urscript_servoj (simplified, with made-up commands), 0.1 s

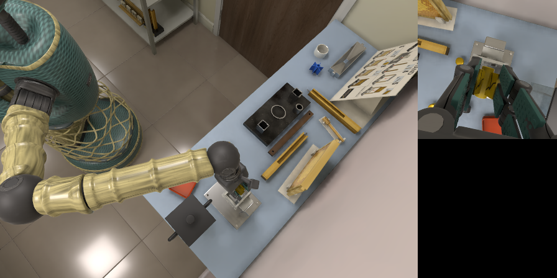R joints 143 44 41 81 -70 -75 -116, 866 -465 239, 34 -16 -93, -65 -75 -11, 29. Torso joints 453. Base. Camera 734 -608 1091, 2 33 -94, 100 8 5
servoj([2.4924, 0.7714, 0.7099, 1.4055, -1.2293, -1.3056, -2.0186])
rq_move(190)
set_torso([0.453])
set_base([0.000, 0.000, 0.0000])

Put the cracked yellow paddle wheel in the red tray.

servoj([2.5510, 0.7865, 0.6989, 1.5134, -1.2440, -1.3225, -1.9645])
rq_move(207)
set_torso([0.452])
set_base([0.000, 0.000, 0.0002])
